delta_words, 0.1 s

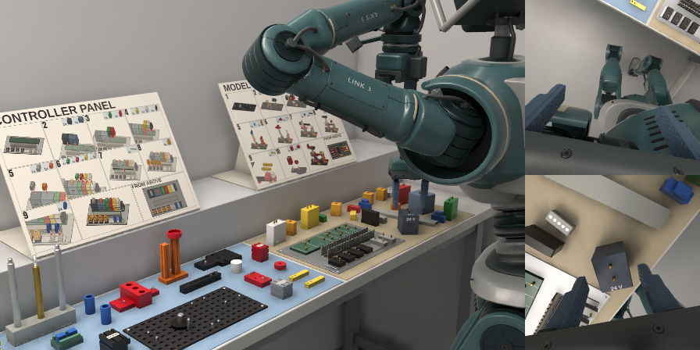R 387 535 1599, 0 100 0, 100 0 1, 61. L 243 221 1140, 0 100 0, 53 0 85, 110. Base. Camera 1416, 0 28 96, 100 0 0

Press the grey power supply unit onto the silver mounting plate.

R down 10 tipaway 0 L right 0
